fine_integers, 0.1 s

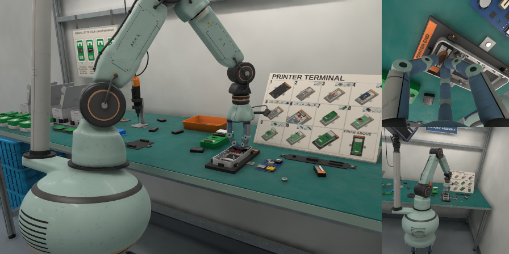R 342 -247 841, 0 0 -100, -100 0 0, 7, tips 0 -22 146, 5 3 147, -6 3 146. Base. Camera -577 -651 1172, 81 54 -25, 55 -84 -4
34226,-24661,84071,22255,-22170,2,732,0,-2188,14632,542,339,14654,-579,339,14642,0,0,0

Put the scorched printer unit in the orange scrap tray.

34224,-24661,84471,22250,-22162,-16,0,0,-1304,14280,-731,-374,13809,556,-376,13851,-13,-1,0
